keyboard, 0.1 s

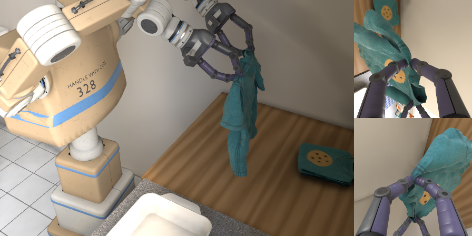R 143 407 756, 82 56 -9, -53 82 21, 0, tips 0 -5 147, 0 10 148. L 199 407 900, 71 57 -41, 54 -82 -22, 0, tips 0 3 145, 0 -13 145. Base. Camera 1720, 0 58 81, 100 0 0

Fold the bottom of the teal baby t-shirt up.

-
